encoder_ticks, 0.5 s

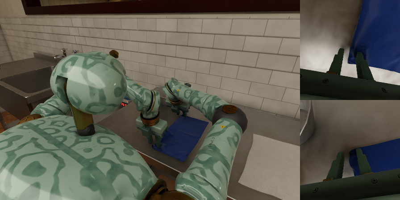R joints 117 6 -97 73 -135 90 -136, 684 4 919, 52 0 -85, 1 -100 0, 28. L joints 130 13 -98 118 128 -96 132, 424 1 918, 20 0 -98, 1 -100 0, 28. Torso joints 175. Camera -32 -298 1384, 73 51 -45, 57 -82 -1
3380,2120,945,2882,517,3071,496,28,3533,2198,936,3387,3500,955,3554,28,175

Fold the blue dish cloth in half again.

3421,2122,960,2869,557,3110,476,32,3567,2235,967,3377,3564,930,3493,33,175
